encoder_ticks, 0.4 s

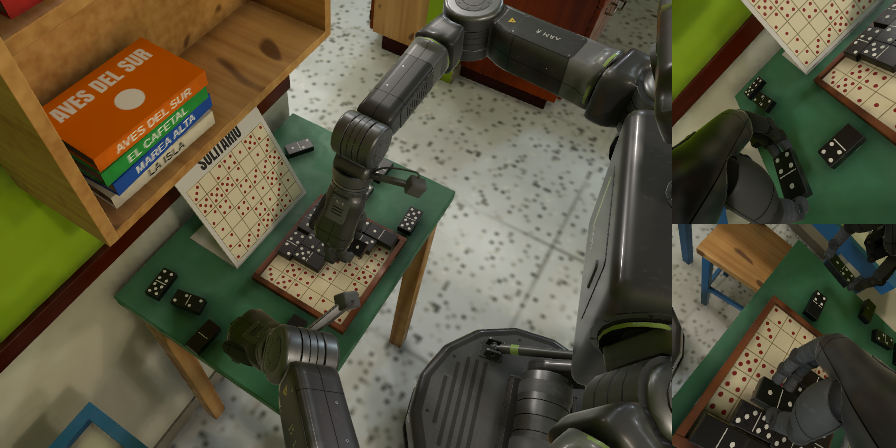R joints 96 27 -94 102 87 -65 -2, 450 -22 54, -7 -28 -96, 22 93 -29, 23, tips 15 27 124, 24 65 126, 6 65 126, -10 42 56, -22 42 51. L joints 117 57 -124 116 60 -40 52, 506 209 57, 0 0 -100, -92 40 0, 51, tips 16 -13 124, 24 -79 125, 7 -79 125, -10 -42 56, -22 -42 51. Torso joints 185. Base. Camera 301 473 877, 19 -53 -83, -94 -34 0
3143,2357,974,3209,3036,1312,2028,23,15,27,124,24,65,126,6,65,126,-10,42,56,-22,42,51,3378,2693,632,3371,2730,1590,2636,51,16,-13,124,24,-79,125,7,-79,125,-10,-42,56,-22,-42,51,185,0,0,2048

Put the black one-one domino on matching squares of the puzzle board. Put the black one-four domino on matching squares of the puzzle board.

3124,2352,964,3205,3008,1327,2049,8,16,42,121,23,57,124,6,58,123,-10,42,56,-22,42,52,3378,2693,632,3370,2730,1590,2636,36,16,-28,122,23,-71,124,6,-71,123,-10,-42,56,-21,-41,51,185,0,0,2048
